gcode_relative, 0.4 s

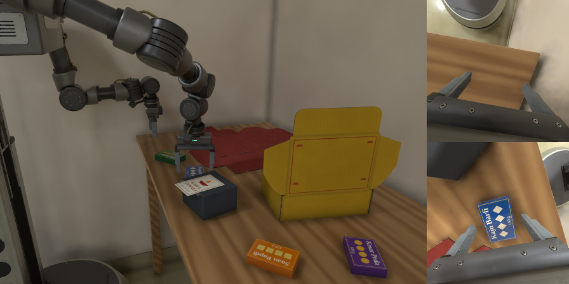R 522 -143 37, -1 0 -100, -97 24 1, 98. L 433 302 39, 0 0 -100, 0 100 0, 110. Base. Camera 307 -1082 475, 27 90 -34, 96 -28 0

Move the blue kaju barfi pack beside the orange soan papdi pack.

T1 G91 G1 X-0.7 Y0.7 Z-13.9 A0.1 B0.0 C0.0 S86.0
T2 G91 G1 X-0.6 Y-0.3 Z-0.1
